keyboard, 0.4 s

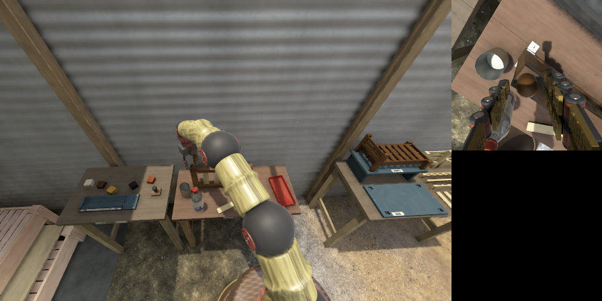R -196 841 669, 0 100 1, 74 0 67, 46. Camera 1082, 0 73 68, 100 0 0

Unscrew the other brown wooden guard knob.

> f6 x29
